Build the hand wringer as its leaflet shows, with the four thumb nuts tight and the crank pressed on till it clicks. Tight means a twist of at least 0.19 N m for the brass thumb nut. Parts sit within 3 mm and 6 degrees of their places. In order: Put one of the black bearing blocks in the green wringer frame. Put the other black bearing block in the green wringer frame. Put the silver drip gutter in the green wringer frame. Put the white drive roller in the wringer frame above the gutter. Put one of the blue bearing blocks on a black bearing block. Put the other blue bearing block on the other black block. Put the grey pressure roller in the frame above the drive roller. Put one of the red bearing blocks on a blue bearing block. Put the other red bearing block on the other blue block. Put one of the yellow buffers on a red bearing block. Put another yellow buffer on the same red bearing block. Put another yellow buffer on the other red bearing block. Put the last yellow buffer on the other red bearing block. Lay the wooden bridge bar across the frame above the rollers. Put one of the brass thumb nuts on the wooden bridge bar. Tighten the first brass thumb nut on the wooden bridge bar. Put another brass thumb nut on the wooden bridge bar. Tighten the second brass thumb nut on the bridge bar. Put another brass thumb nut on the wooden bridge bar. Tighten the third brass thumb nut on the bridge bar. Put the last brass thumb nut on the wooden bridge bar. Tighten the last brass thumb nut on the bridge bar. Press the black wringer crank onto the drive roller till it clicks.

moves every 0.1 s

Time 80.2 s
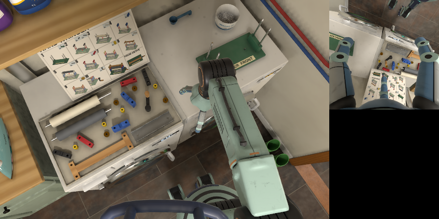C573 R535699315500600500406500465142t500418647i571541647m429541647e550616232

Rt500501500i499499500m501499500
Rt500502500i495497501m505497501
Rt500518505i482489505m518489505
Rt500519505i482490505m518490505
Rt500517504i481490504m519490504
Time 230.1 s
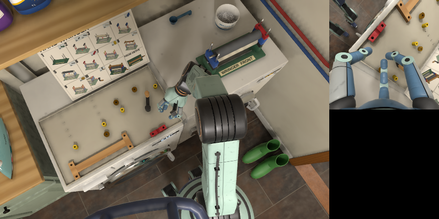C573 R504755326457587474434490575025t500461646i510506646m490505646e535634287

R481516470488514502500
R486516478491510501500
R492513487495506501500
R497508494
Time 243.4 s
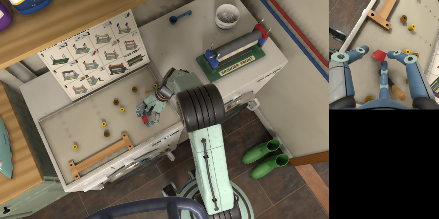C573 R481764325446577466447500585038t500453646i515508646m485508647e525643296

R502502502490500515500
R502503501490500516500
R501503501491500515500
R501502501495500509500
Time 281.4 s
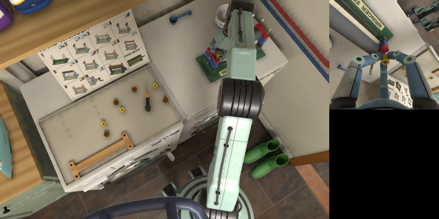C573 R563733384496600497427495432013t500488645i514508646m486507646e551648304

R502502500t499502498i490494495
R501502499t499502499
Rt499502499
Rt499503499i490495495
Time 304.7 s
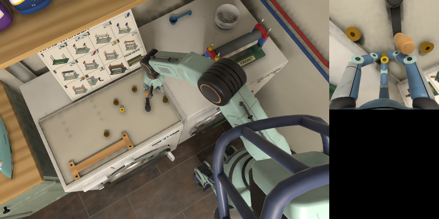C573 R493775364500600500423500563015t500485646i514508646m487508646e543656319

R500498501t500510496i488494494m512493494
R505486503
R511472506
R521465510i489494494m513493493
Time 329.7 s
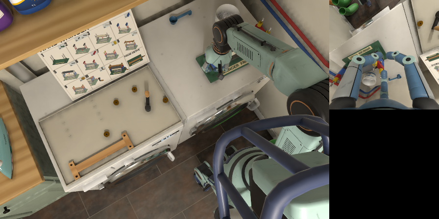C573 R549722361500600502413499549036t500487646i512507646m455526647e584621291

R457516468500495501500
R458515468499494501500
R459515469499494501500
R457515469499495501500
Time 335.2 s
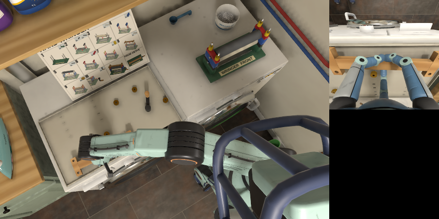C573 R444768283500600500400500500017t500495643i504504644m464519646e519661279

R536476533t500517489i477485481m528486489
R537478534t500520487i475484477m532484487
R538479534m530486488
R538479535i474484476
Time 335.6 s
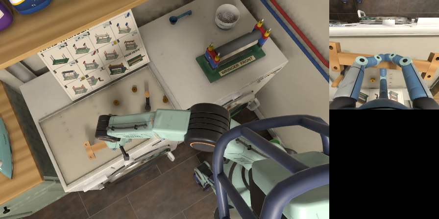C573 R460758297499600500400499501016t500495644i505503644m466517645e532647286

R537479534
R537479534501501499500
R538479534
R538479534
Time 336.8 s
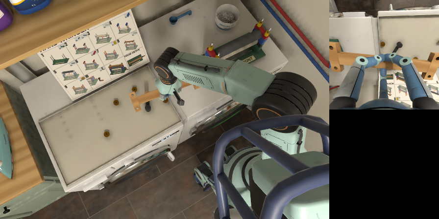C573 R510731342500600500400500502016t500495644i505503644m466517645e569626294

R538480534
R537480533
R537479534
R538479535
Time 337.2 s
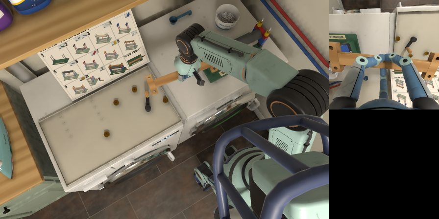C573 R526723357500600500400500502016t500495644i505503644m466517645e576624295

R538483535
R539486535
R539491536
R539496537
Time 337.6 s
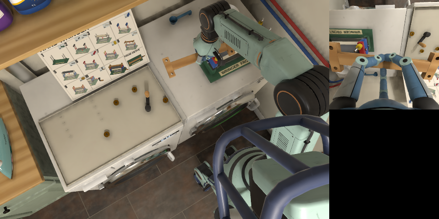C573 R543716372500600500400500502016t500495644i505503644m466517645e580624299

R540500537501501500500
R541504537
R540505536
R540506537500500499500
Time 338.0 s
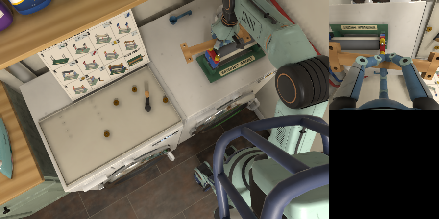C573 R559717386499600500400499503016t500495644i505503644m466517645e583628308

R540506536
R539506535501501499500
R535505532
R529506527
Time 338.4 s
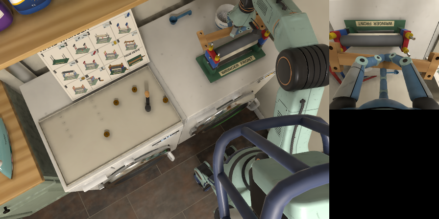C573 R578720403500600499400500504016t500495644i505503644m466517645e587634320

R522507521
R515508513
R507505506
hold
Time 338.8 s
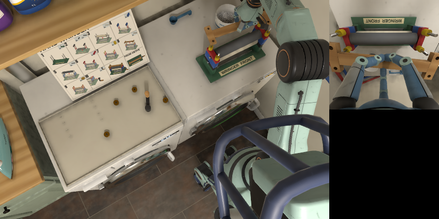C573 R585723410500600500400500504016t500495644i505503644m466517645e590638325

hold
hold
R500500500
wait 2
R504501494495497497500
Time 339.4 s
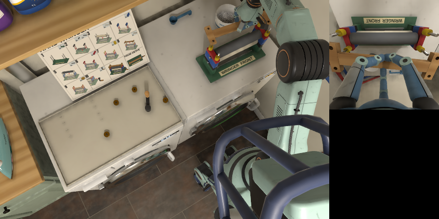C573 R585723409500600500400500504016t500495644i505503644m466517645e590638325

R508502488490494494500
R509502487489494493500
R508502489490495494500
R505504491492496496500
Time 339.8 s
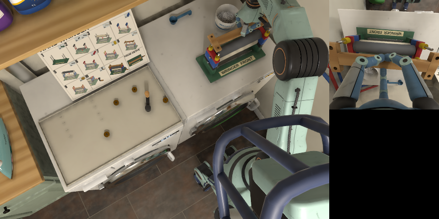C573 R589724404510598486401509495016t500495644i505503644m466517645e589641328

R503504495495498498500
R501504498
R501504499
R500505499
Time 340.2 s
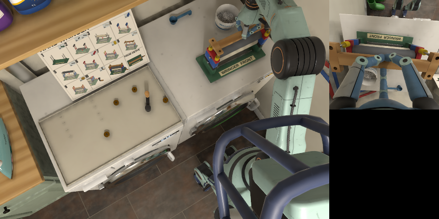C573 R590725402512598482401511493016t500495644i505503644m466517645e588642330

R500505500
R500507500
R500509500
R500509500
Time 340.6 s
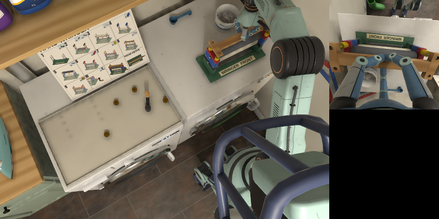C573 R590729402512598482401511493016t500495644i505503644m466517645e588643330

R500508500
R500505500
hold
hold
R500504500
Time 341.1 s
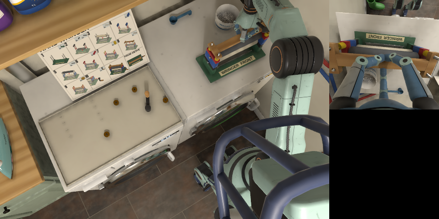C573 R590731402512598482401511493016t500495644i505504644m466517645e588644331

R500509500
R500509500
hold
hold
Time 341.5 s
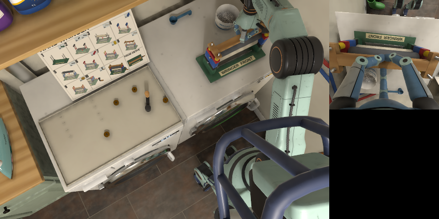C573 R590732402512598482401511493016t500495644i505503644m466517645e588644331

R500497500
R500493500
R500494501500499500500
R500497501
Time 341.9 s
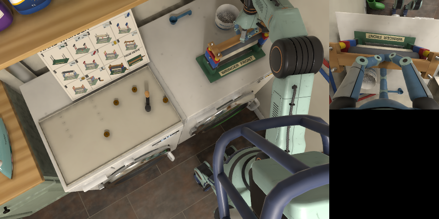C573 R590732402512598482401511492016t500495644i505503644m466517645e588644331

hold
R501499500
hold
R501500499500501500500
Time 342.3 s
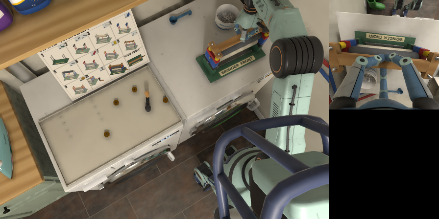C573 R590731403512598482401511492016t500495644i505503644m466517645e588644331

R500500499
R499500499500501500500
hold
R499499499
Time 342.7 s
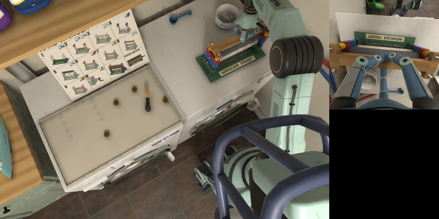C573 R590732402512598482401511494016t500495644i505503644m466517645e588644331

R499499500500499500500
R499500500500498500500
R500500501
hold
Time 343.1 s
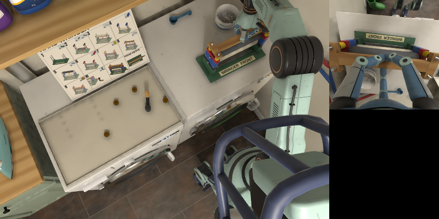C573 R590732402512598482401511492016t500495644i505503644m466517645e588644331

hold
hold
R500500499500501500500
hold
R500499500
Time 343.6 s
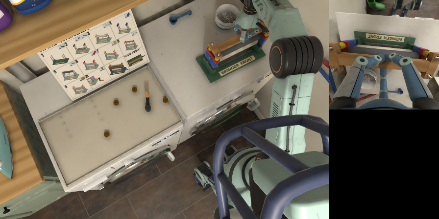C573 R590732402512598481401511493016t500495644i505503644m466517645e588644331

hold
hold
hold
R500504500
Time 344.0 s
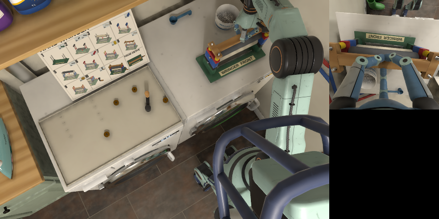C573 R590731402512598482401511493016t500495644i505503644m466517645e588644331

R500508500
R500506500
R500502500
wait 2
Rt500515490i481488485m526488491
Rt500495502i496497498m513495500
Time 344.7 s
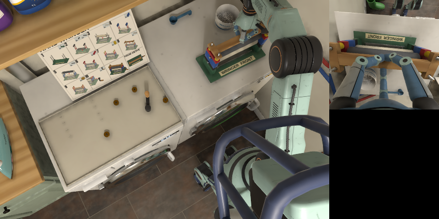C573 R590733402512598482401511493016t500495644i505503644m466517645e588644332

Rt500461510i529517509m488510506
Rt500439507i552530506m468521503
Rt500441501i554532503m468521500
Rt500464495i536521497m478513497
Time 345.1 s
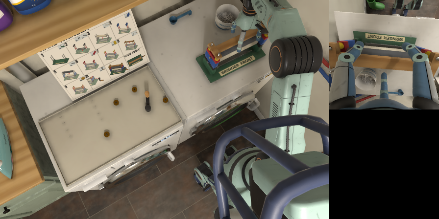C573 R590734402512598482401511493118t500433651i554531652m438536649e588644332

Rt500480494i523514493m488507496
Rt500489497
Rt500494498i508504497
Rt500496499
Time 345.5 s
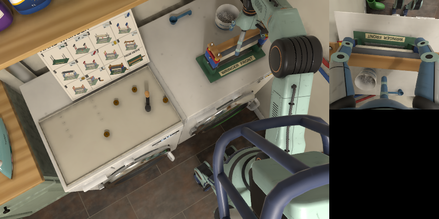C573 R590734402512598482401511493142t500418647i570540647m430540647e588644332

R500498500t500508500i493496500m507496500
R500492500t500513500i489494500m511494500
R500484500i490495500m510494500
R500476500t500508499i491495499m509495499
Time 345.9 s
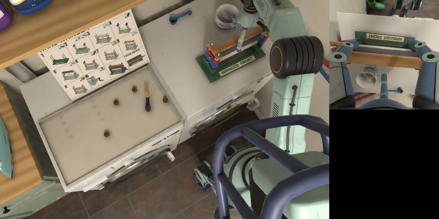C573 R590729402512598482401511493122t500430647i560535647m441534647e588643331

R497473497500498500500t500506500i491494500m510494500
R487478490500494501500t500505500i490494500m510494500
R474486482500490503500t500506500i490494500m511494500
R463493476500484504500t500507500i490494500m510494500
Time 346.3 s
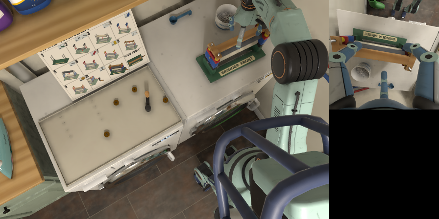C573 R582721397511598484402508481098t500438647i548527647m453527647e587638325

R457497471500480505500t500508500i490494500m510494500
R454499469500478505500t500509500i490494500m510494500
R454500469500478506500t500509500i490494500m510494500
R455502470500478505500t500509500i489494500m510494500
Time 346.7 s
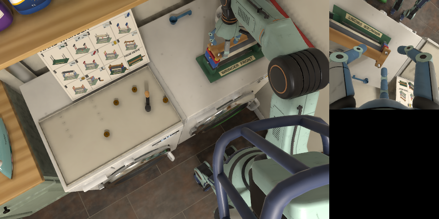C573 R562721384509599487413502451072t500449647i536520647m465520647e581632314

R455505470500478505500t500509500i489494500m510494500
R455510470500478505500t500511500i489494500m511494500
R458517472501478505500t500512500i495497500m505497500
R461524474501478504500t500513500i495497500m505497500
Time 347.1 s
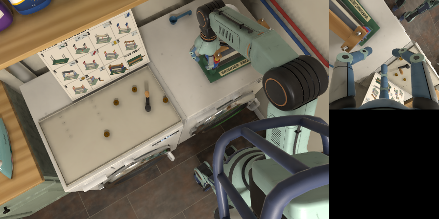C573 R543726371507599491435498424047t500463647i525515647m475514647e577629307

R462530475501478504500t500513500
R463534476501478504500t500505499i492496498m507496498
R465534476501479504500i498499500m501499500
R466534477502479504500t500506498i495497498m505497498
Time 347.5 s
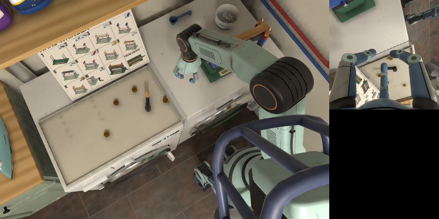C573 R527741361504600495463497407035t500471646i520512646m479512646e570630306

R466535477502478504500t500501500i502501501m498501501
R465535477502478503500t500502500i497498499m503499499
R466534478502479503500t500500501i503502501m497502501
R470532480502481503500
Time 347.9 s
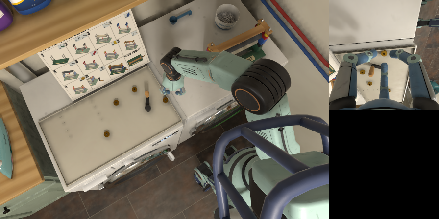C573 R512756351502600499495499400032t500474646i520512646m480512646e560635307

R476528484502484502500
R484522489501489501500t500501500
R490517494501494501500
R496509498
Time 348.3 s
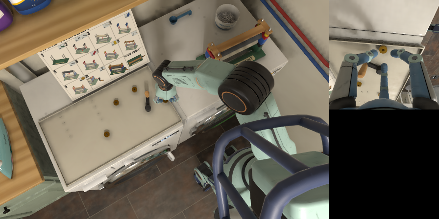C573 R506765347501600500510500400035t500475647i522513647m478513646e553640308

hold
hold
hold
hold
R498509502
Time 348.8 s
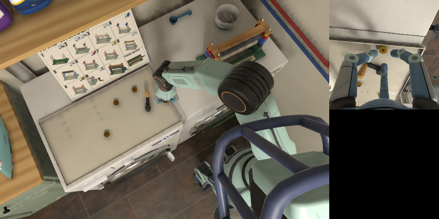C573 R506765347500600501509501400035t500475647i522513647m478513646e553640308

R497517504499500500500
R497520504
R498518502
R500514500
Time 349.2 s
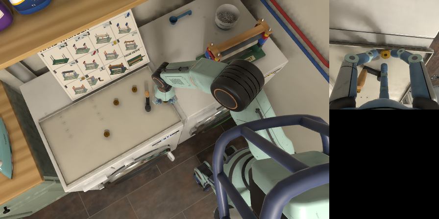C573 R504773348500600500510500400035t500475647i522513647m478513646e549645312

R500510500
R500507500
Ri500499501
R500507499t500499501
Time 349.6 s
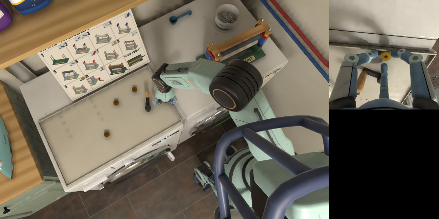C573 R504774348500600500509500400034t500475646i522514646m478513646e549645312

hold
R500505500
R500496500t500499501
R500485500
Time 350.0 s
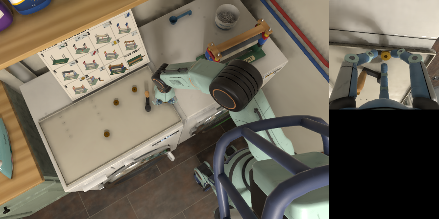C573 R504773348501600500509500400035t500475647i522513647m478513646e549645312

R501477500
R501478499
R500487499
hold
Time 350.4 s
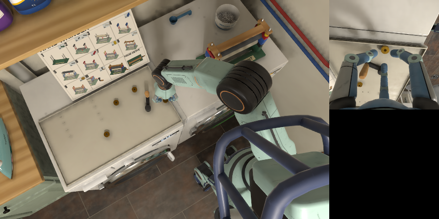C573 R505765348500600500509500400035t500474647i522512647m478513646e552641309

hold
R500500500
hold
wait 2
R500513500
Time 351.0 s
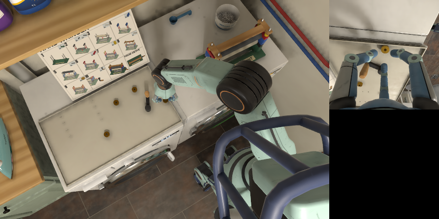C573 R505765348500600500509500400035t500474647i522512647m478513646e552641309

R500526500
R500526501
R500520500
R500510500500499501500
